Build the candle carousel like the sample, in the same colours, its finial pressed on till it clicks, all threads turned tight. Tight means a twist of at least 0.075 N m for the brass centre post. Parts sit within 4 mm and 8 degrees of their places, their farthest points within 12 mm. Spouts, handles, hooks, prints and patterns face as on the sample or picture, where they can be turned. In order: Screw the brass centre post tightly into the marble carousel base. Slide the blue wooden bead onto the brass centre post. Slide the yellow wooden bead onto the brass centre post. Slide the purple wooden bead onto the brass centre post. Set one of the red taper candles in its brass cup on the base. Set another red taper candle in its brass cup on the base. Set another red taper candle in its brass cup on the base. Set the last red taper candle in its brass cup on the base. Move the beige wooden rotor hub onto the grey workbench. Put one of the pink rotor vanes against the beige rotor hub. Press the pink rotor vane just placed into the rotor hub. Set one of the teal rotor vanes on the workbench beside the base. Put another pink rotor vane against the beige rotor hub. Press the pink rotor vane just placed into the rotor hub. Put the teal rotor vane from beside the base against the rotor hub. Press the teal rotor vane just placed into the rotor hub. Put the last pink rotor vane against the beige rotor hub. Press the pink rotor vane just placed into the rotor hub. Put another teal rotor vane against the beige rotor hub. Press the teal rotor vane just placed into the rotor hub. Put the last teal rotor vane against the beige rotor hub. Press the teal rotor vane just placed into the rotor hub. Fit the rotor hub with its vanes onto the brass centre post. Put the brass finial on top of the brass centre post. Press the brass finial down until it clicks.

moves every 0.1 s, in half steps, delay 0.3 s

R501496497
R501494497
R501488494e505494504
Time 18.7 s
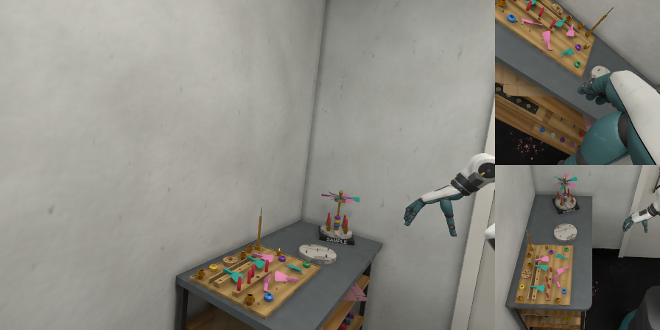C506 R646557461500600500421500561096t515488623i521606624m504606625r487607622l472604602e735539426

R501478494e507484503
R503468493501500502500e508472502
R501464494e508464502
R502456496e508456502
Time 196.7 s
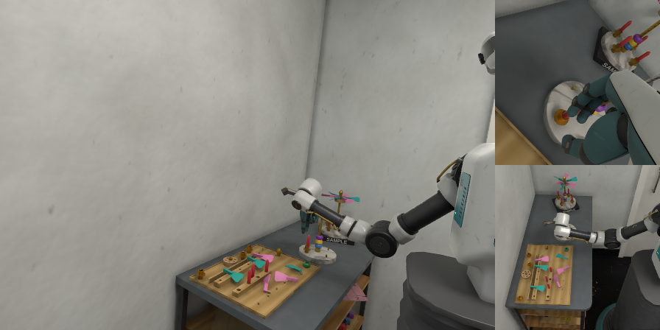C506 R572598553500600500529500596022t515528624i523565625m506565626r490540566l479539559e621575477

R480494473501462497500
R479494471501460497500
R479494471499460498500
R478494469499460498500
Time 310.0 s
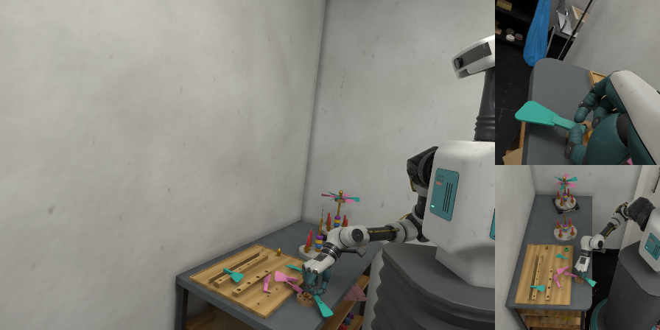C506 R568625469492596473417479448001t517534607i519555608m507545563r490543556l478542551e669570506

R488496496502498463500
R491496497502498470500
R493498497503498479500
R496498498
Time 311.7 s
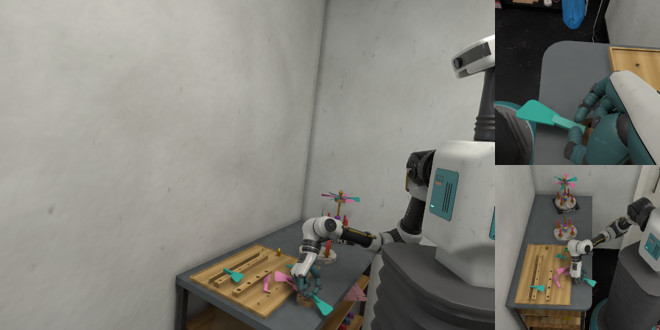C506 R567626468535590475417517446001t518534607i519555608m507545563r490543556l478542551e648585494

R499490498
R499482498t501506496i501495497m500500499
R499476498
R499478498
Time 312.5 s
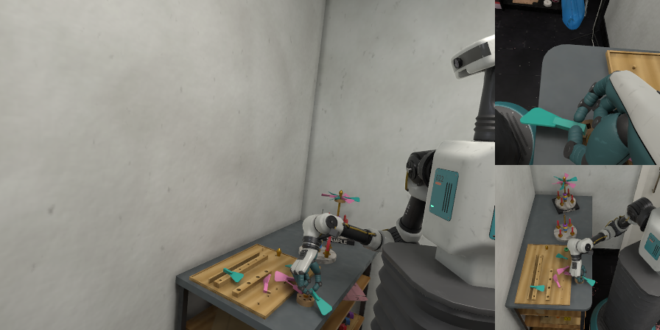C506 R567623468535590475417517446000t518535606i519555609m507545562r490543556l478542551e648584496

R500492500501502497500t500506497
R505484504504506495500
R509480511509512492500i501494496
R514480517514518488500t501507496
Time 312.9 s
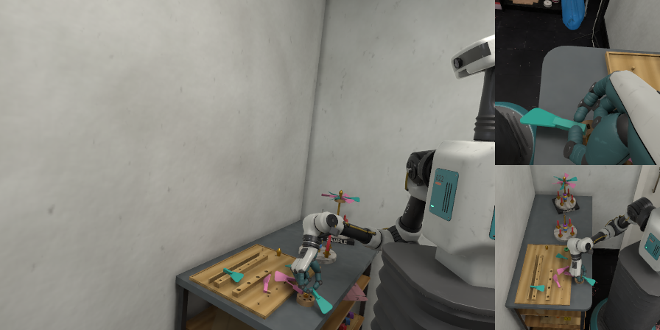C506 R567622468535590475417517447000t518535606i519555609m507545562r490543556l478542551e648583497

R516484521516522487500
R517488527520528487500
R519494528520530487500
R517496527520532487500
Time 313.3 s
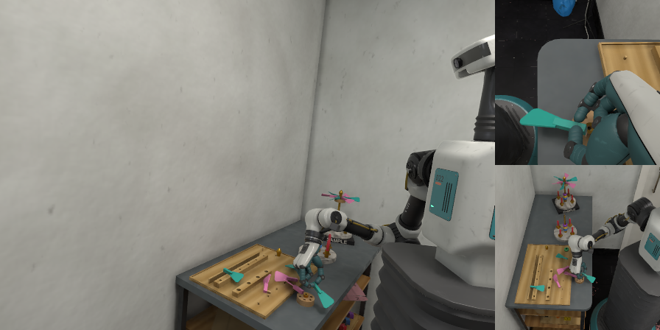C506 R569618472538590477414526457000t518535606i519556609m507545562r490543556l478542551e649581500

R516498528520532490500
R514498529520534490500t500506497
R516498528519534492500
R515498526519534492500
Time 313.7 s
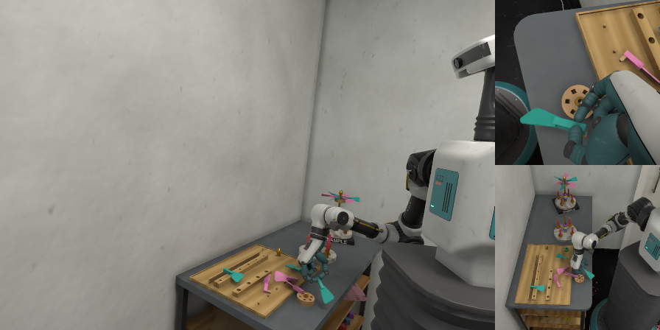C506 R573617478541589481409538482000t518535606i519556609m507545562r490543556l478542551e653579501

R516498528518534495500
R514498529518534495500
R514496529519534497500
R513496527518536498500
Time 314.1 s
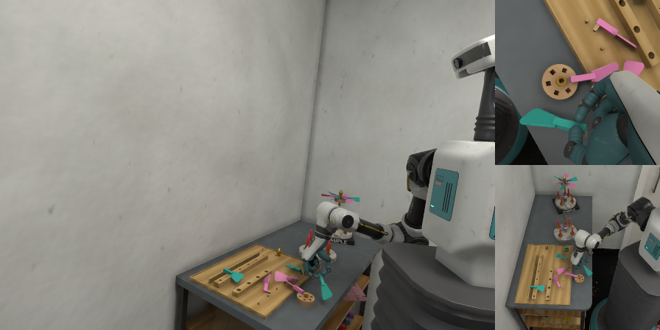C506 R577617485542589482411544510000t518535606i519556609m507545562r490543556l478542551e656579500

R515496526516536499500
R516496528517536501500
R516494528517536501500
R516492528518536502500
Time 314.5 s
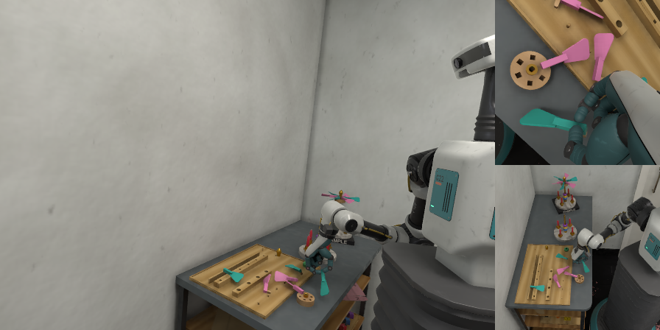C506 R580617491538591483418542538000t518535606i519556609m507545562r490543556l478542551e659579499

R516492528518534502500
R516494525518534502500
R516492525518534505500
R518492524519536507500
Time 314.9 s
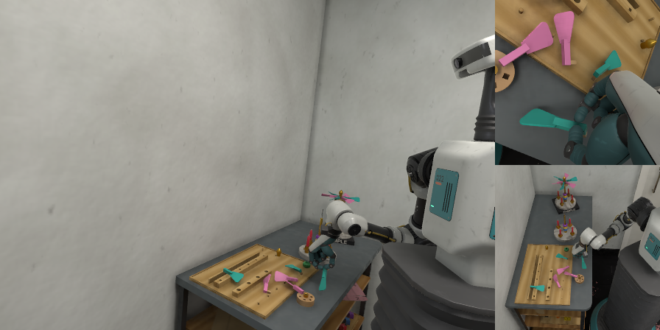C506 R583616498533593485431534564000t518535606i519556609m507545562r490543556l478542551e663579497

R517490527519534507500
R519492526519534507500
R519492526519534507500
R520492523520534509500
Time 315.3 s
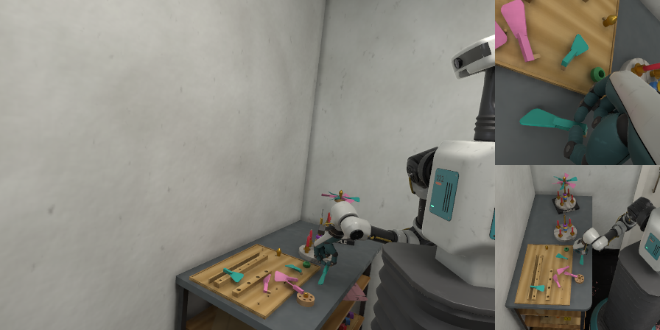C506 R587615504525596490449522583000t518535606i519556609m507545562r490543556l478542551e666579494

R520490523520534509500
R521490522519532511500t500506498i501493496
R520490523521532510500
R520490520521532510500
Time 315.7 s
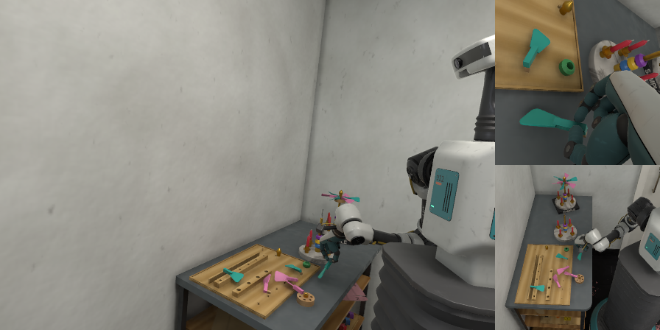C506 R591613510517598498470507595000t518535606i519556609m507545562r490543556l478542551e669580491

R520490520522530512500
R522490519523530514500
R524492518523530514500
R523494516523528514500
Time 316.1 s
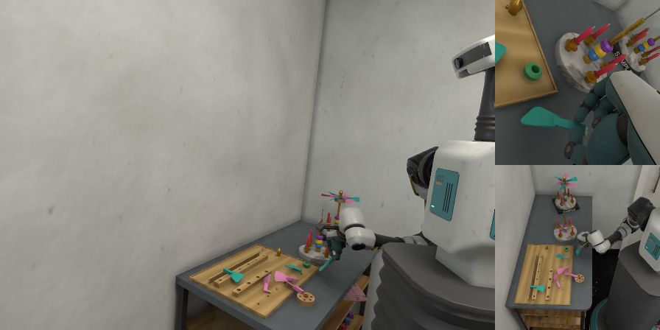C506 R596611516510599509493492599001t517535607i519555609m507545562r490543556l478542551e671580487

R523496516523528514500
R523498516526526514500
R523504514526526514500
R522510512527524516500
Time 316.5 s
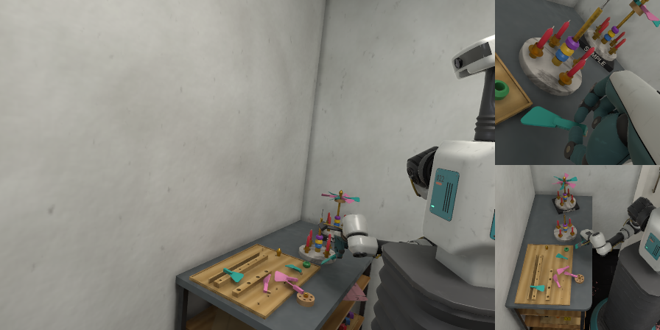C506 R601610521503597524516476596001t517535607i519555609m507545562r490543556l478542551e674580483

R521526510527522516500
R520542509527520511500
R515556505521514510500
R510564501515508509500
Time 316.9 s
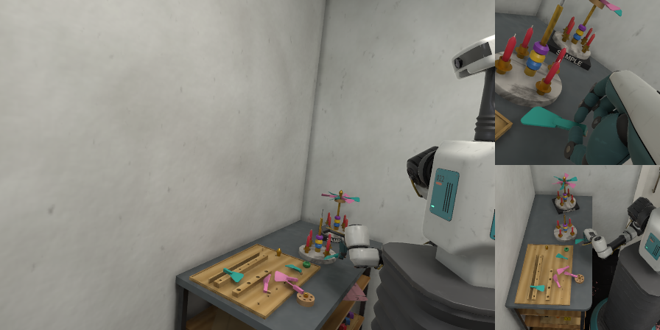C506 R606612525498591542536461585001t517535607i519555609m507545562r490543556l478542551e677581478

R506558498508504505500
R502546499504502502500
R499530498
R499514498
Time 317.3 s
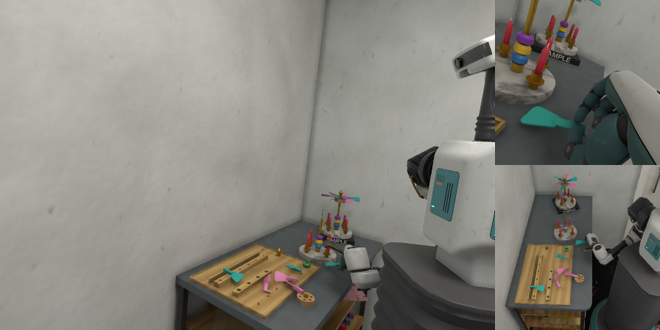C506 R609624526496584555547453575001t517535607i519555609m507545562r490543556l478542551e677583470

R499504498
hold
hold
hold
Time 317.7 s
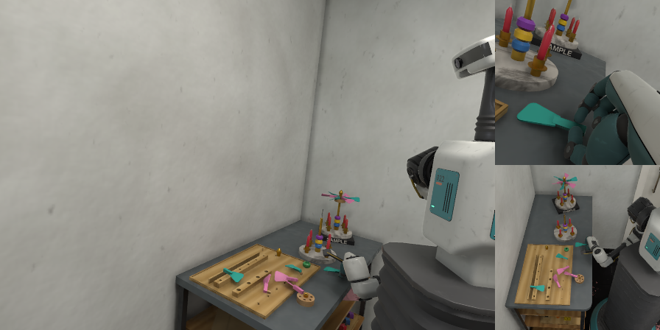C506 R610630526496583556548453574001t517534607i519555608m507545562r490543556l478542551e676584468

hold
hold
hold
R497496499
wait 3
Rt501504498i501497498
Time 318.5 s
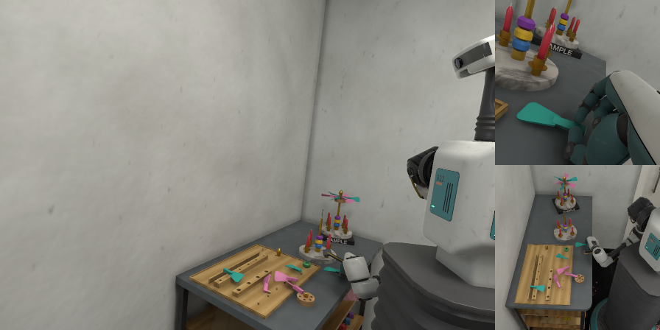C506 R610630526496583555548453574001t517534607i519555608m507545562r490543556l478542551e676584468

Rt499500500i500499500
Rt500498500i500502500
Rt500495500i499505500
Rt500491500i498513500m500499503r500499502l500499501
Rt500494499i499510499m500499506r500498506l501497503
Rr500499504l501498505
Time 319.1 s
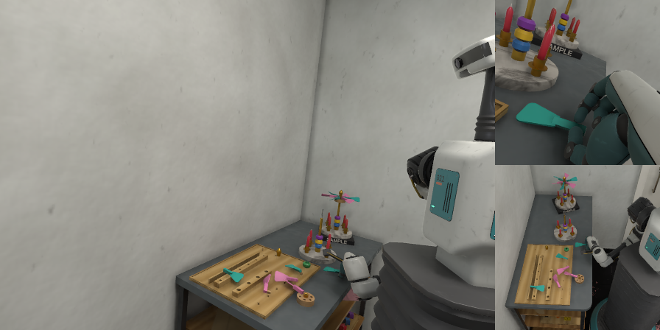C506 R610630527496583555548453574001t517534607i519555608m507545562r490543556l478542551e676584468

R499496498m500500506r500497504
Rm500500506r500498504
Rr500499505l500501503
R498496497m500500504
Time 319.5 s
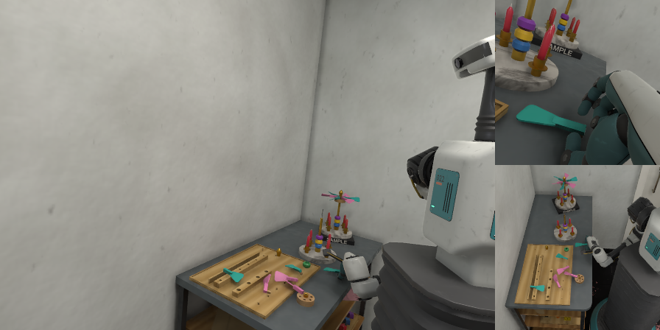C506 R610630527496583555548453574013t517527607i517566607m507544567r490542560l478539554e675584468

Rl500500502
R499490498
R497478499l501500501
R497462499l501500501
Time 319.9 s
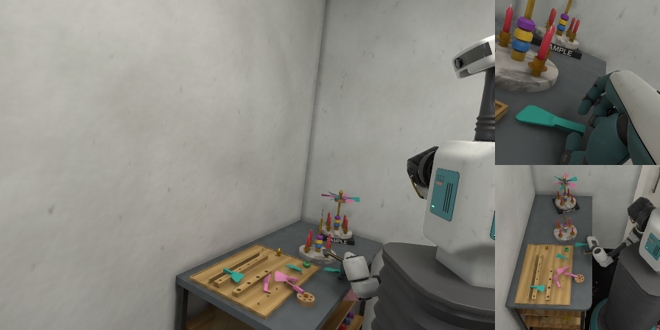C506 R610630527496583555548453574014t517527606i518566607m507544573r490540565l478540557e676584468

R499446498
R499444498l500499501
R499454498
R499470498
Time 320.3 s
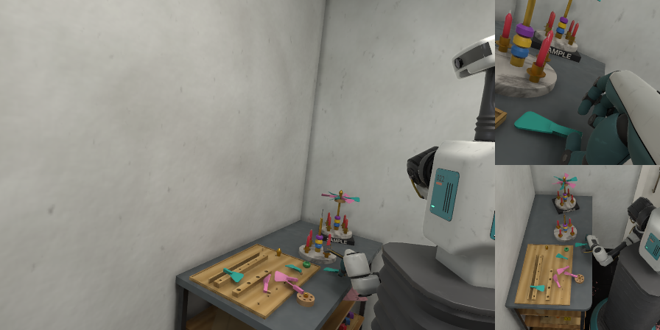C506 R609625527496583555548453574014t517527606i518567607m507544574r490540566l479540559e676583469

hold
R496494498
hold
hold
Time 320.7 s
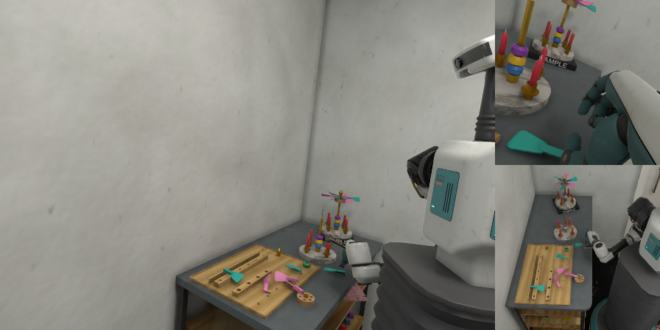C506 R610617526496583555548453574014t517527606i518567607m507544574r490540566l478539560e678582472

Rt500500501i500501502
Rt501494509i499509511m499500511
Rt500480517i500524518m498513534
Rt499468516i503533514m499543548
Rt500468508i506528505m501558538
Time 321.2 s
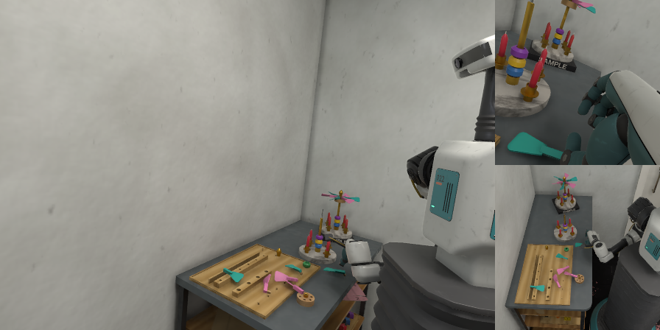C506 R610616526496583555548453574014t517527606i518567608m507544574r490540566l478539560e678582472

Rt498479501i506515500m502548518
Rt498491498i504506499m501527502
hold
Rm500504499
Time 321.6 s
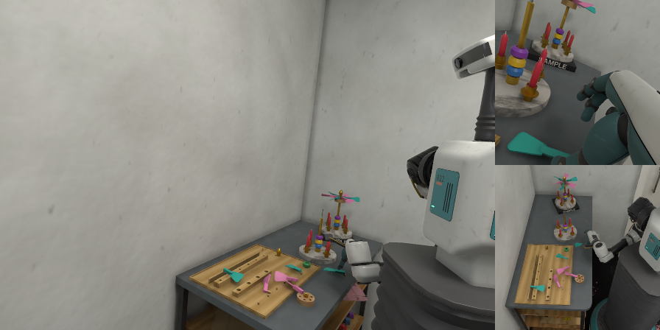C506 R610616526496583555548453574078t517497625i520600625m505579623r490540566l478539560e678582472

hold
hold
hold
R488494496496500498500t500516501i500489501m500489500
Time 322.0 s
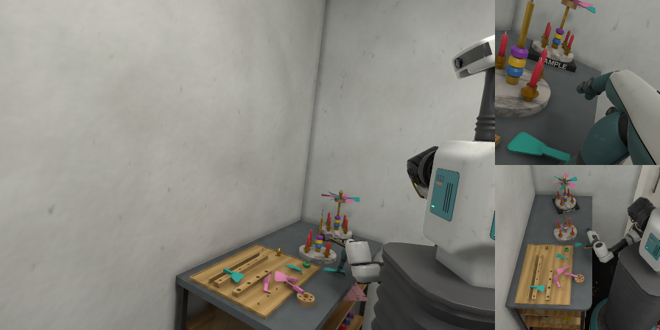C506 R610616526496583555548453574096t515488623i524606624m506606625r490540566l478539560e678582472

R473488491493496497500t500517501i500488501m500488500
R450482485486492497500t500515501i500487500m500488500
R428480478480488494500t500513500i500489500m500488500
R408480472475486490500t500515500i500488500m500488500
R398482468471484488500t500514500i500488500m500488500
R393486467470480486500t500512500i500488500m500488500
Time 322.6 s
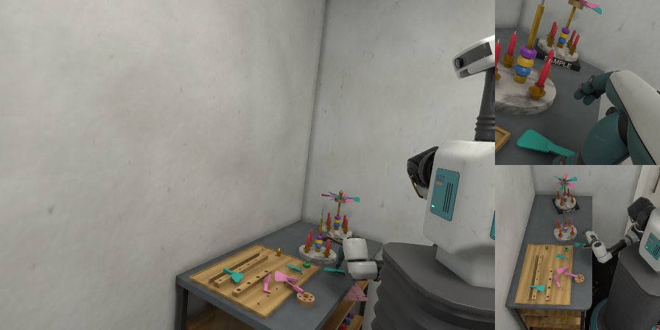C506 R605615525496586551545456578075t515504624i523593625m506595625r490540566l478539560e674584471

R390492467471478485500t500509500i500488500m500488500
R390496467472478483500t500508500i500488500m500488500
R393498467472478483500t500501500i500496500m500495500
R395504468474478481500t500503499i500498499m500498499r500500499l501500499
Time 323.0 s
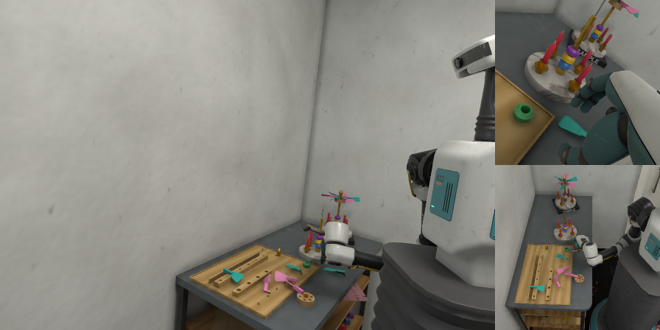C506 R584612518499595532532470590045t515519624i523579625m506580625r490540566l478539560e654592467

R398508468475478480500t500502500i500496500m500496500r501500500l501500500
R409512471479478483500t500502500i500498500m500498500r501500500
R425512477483482485500t500505499i500496500m500497500r500500498l500501499
R449510483488486489500t500501500i500498500m500498500r499500500l500500501
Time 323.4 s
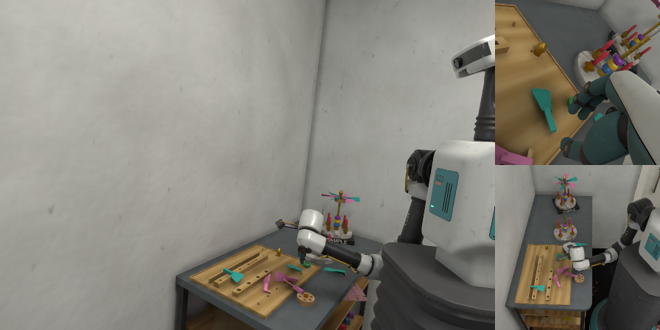C506 R562612511508599513514486598030t515525624i523570625m506570625r490540566l478539559e628594463

R469506489493492493500t500503500l500501500
R488502493496496498500t500499501l500500501
Rt500502500i500498500m500499500
Rt500499500i500501500
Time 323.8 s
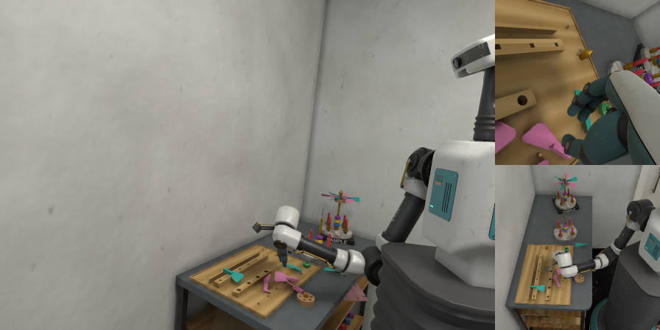C506 R546615506520598501500499600022t515529624i523566625m506567625r490540565l479539559e611591461

Ri500501500
hold
R501498497
hold
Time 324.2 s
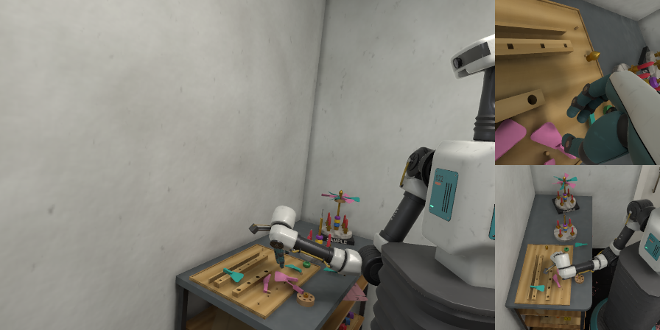C506 R544616505521598500498501600020t515530624i523564625m506566625r490540566l479539560e609591461

R503500498
hold
hold
R501496497
hold
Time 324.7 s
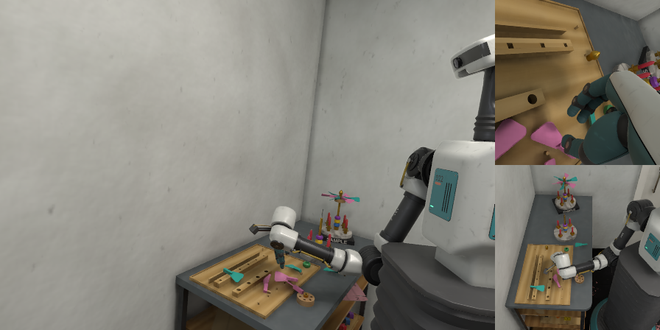C506 R545616505521598500498501600022t515528624i523566625m506565625r490540566l478539560e610591461

R501506497
R500522500
R502532499502500499500
R502530499
R500522500
R498510508
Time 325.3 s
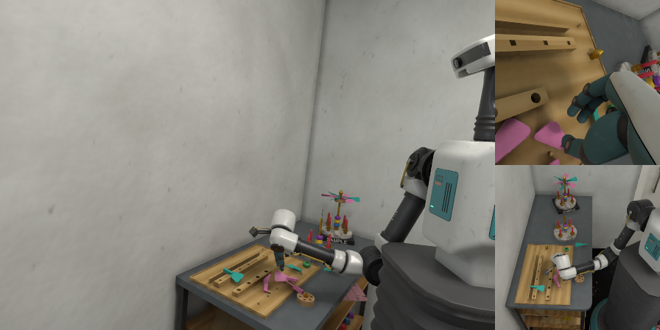C506 R544619505521598500498500600022t515528624i523566625m506565625r490540566l478539560e610591461

R497504514
R498500516
R498502516
R495506515
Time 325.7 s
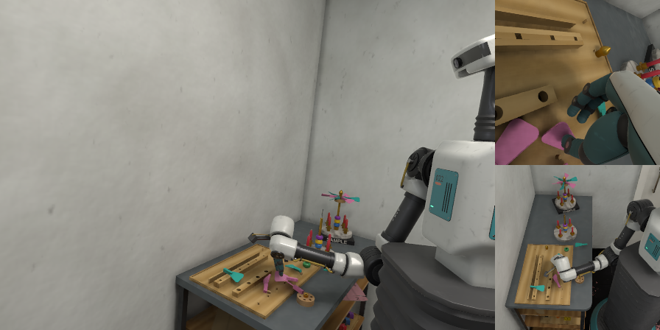C506 R544624506521598501498500600022t515528624i523566625m506565625r490540566l478539560e611591461

R495508510
R497504507
R498494501
R501484497
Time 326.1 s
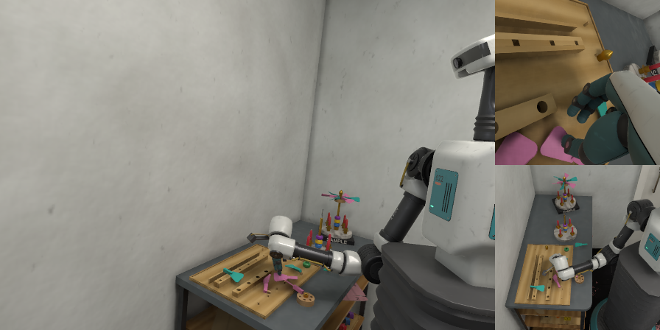C506 R543626510521598500498500600022t515528624i523566625m506565625r490540566l478539560e611591464

R502470496
R502456496
R501458497
hold
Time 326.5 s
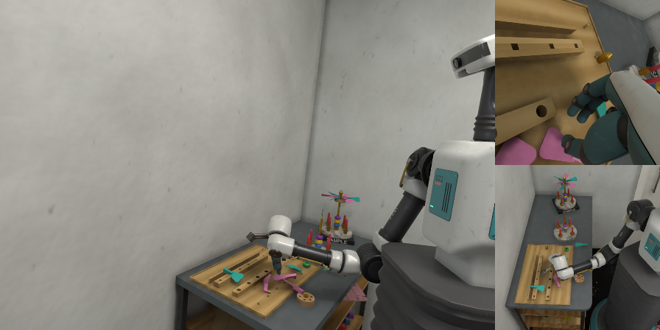C506 R543624510521598501498500600022t515528624i523566625m506565625r490540566l478539560e610591465

R502492499
hold
hold
R501498497
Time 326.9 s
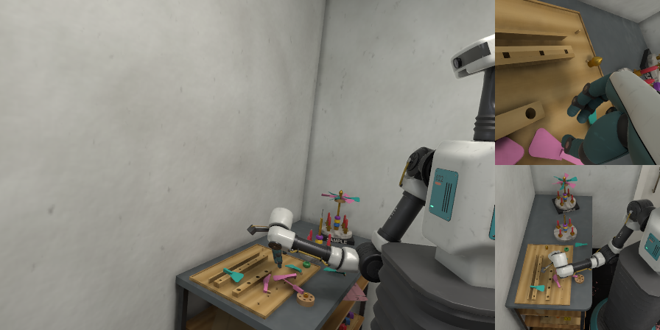C506 R543618510521598501498500600022t515528624i523566625m506565625r490540566l478539560e609590465

R502498496
R512492492
R526488488500498500500
R543490482500496500500
R557494477500496500500
R551498479500496500500
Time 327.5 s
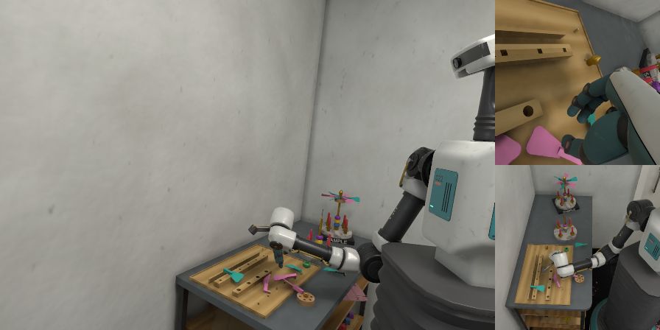C506 R545618510521598501498500600022t515528624i523566625m506565625r490540566l478539560e610590465

R535502484500496500500
R518502491
hold
R499498498
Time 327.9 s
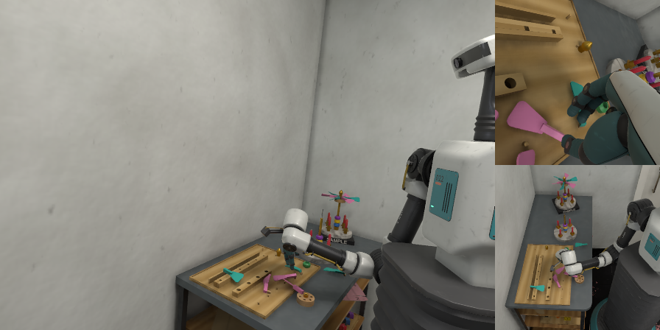C506 R555617506521598501495500600022t515528624i523566625m506565625r490540566l478539560e619593462

hold
R499500498
R501508497
R501518497
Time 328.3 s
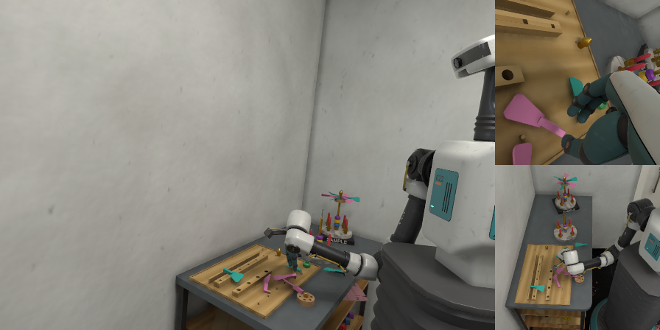C506 R556618505521598501494500600022t515528624i523566625m506565625r490540566l478539560e622594461

R499530498
R499536498i500499500
R499530498t500504499i500498499m500498499l500500499
R501518497t500502500i500497500m500497500l501500500
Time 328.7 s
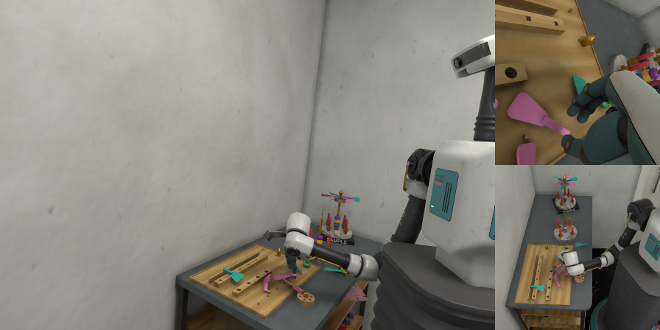C506 R556621505521598501494500600022t515528624i523566625m506565625r490540566l478539560e622594461

R501506497t500503500i500499500m500499500
Rt500506499i500498500m500498500r500500498l501500498
Rt500498500i500501500m500501500r500500501l500499500
Rt500502500i500498500m500498500r501500500l500500499
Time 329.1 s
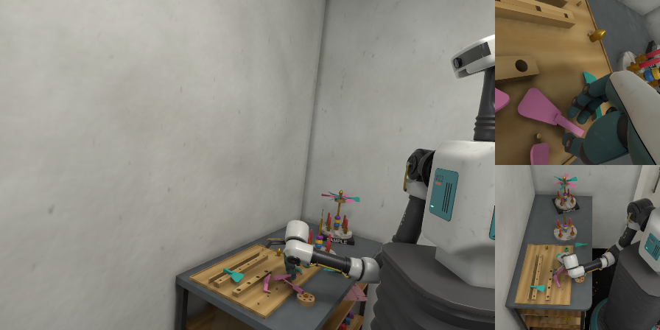C506 R556627505521598501494500600018t515531624i523563625m506563625r490540566l479539559e624594461

R500498500t500501501i500497500m500496500r500500501l500500501
Ri500496500
Rt500503500i500496500m500496500
Rt500499500i500496500m500501500
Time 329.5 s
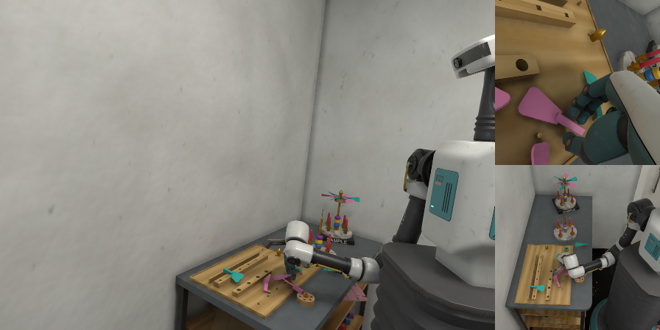C506 R556627505521598501494500600016t515532624i523563625m506563625r490540566l479539559e624594460

Rt500504499i500499500m500499500
Rt500508498i499498499m500497499r500500498l500500498
Rt501512496i499497498m500495498r500500497l501500497
Ri499496498
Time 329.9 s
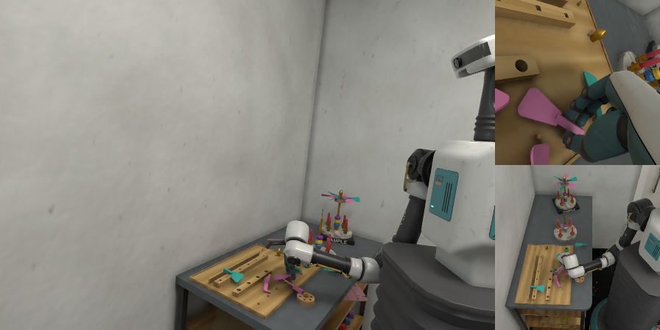C506 R556627506521598501494500600013t515532625i524559626m506560625r490540566l479539559e624594461

Rt501508498i500495499m500495498r500500497l501501497
Rr500500497
Rl500500498
Ri499495498r500500497l500500498
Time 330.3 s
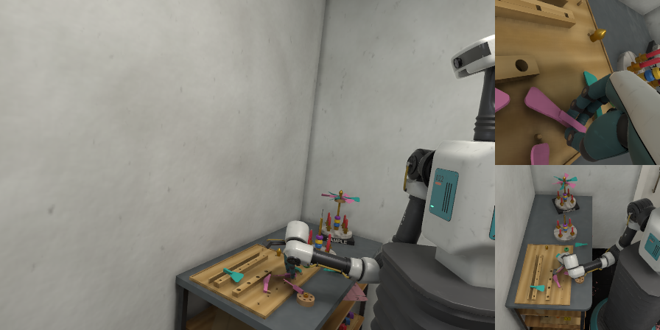C506 R556627505521598501494500600006t515538623i523559625m506559625r490540563l479539557e624594461

R501496497l500500498
R501494497
R501490497500498500500r500501498l500501498
R499484498500494500500
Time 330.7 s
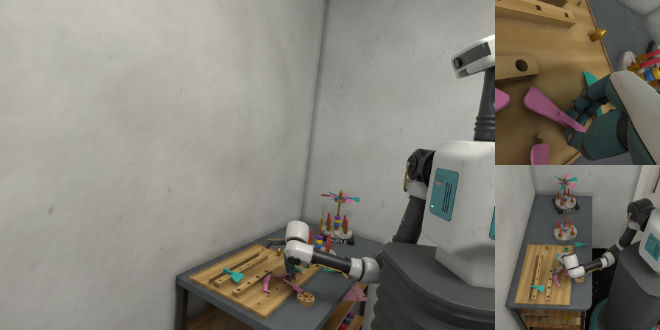C506 R556627505521598501494500600006t515537624i524558625m507558625r490540560l479540554e624594461

R498478497500486500500
R497476495501478502500r500501499l500501499
R496476493501470502500
R495476492499466503500
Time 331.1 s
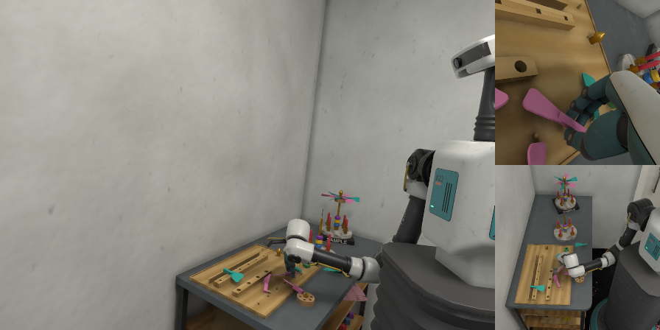C506 R556625505521598502491500600006t515537624i524558625m507558625r490541558l478541552e624594461

R495478492499462503500r499501499
R495478492499460503500
R493480490498462501500
R493478490498462501500
